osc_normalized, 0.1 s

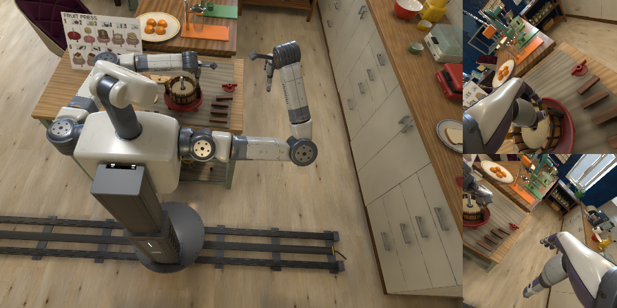R 375 -459 1286, 0 0 -100, 100 0 0, 96, tips 15 -12 123, 21 106 124, 4 106 125, -13 107 122, -28 104 102. L 583 -159 1055, 0 0 -100, -100 4 0, 3, tips 16 -34 125, 16 -58 126, 7 -44 65, -10 -42 57, -22 -41 52. Base. Camera -428 -269 2023, 51 -6 -86, 2 -100 8

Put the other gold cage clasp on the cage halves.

[0.000, 0.000, 0.000, 0.000, 0.000, 0.000, -1.00, 0.000, 0.000, 0.000, 0.000, 0.000, 0.000, 0.000, 0.000, 0.000, 0.000, 0.000, 0.000, 0.000, 0.000, 0.000, 0.001, 0.000, -0.037, 0.000, 0.000, 0.000, 1.00, 0.000, 0.000, 0.000, 0.000, 0.000, 0.000, 0.000, 0.000, 0.000, 0.000, 0.000, 0.000, 0.000, 0.000, 0.000, 0.000, 0.000, 0.000]
